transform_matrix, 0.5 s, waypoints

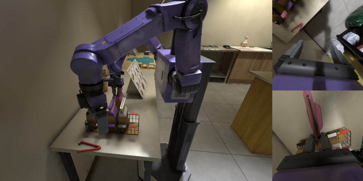R 416 0 999, -1 -2 -100, -97 26 0, 24. L 440 419 1138, 0 0 -100, -51 86 0, 94. Base. Camera 330 764 1440, -5 -88 -47, -100 5 2
right matrix: -0.258 -0.966 -0.007 0.416 -0.966 0.258 -0.022 0.000 0.023 0.001 -1.000 0.999; gripper: 0.024
left matrix: -0.857 -0.515 0.003 0.440 -0.515 0.857 -0.001 0.419 -0.002 -0.003 -1.000 1.138; gripper: 0.094
base: 0.000 0.000 0.000

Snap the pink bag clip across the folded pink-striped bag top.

right matrix: -0.248 -0.969 0.005 0.409 -0.969 0.249 0.004 -0.022 -0.005 -0.003 -1.000 0.993
left matrix: -0.857 -0.515 0.003 0.440 -0.515 0.857 -0.001 0.419 -0.002 -0.002 -1.000 1.137
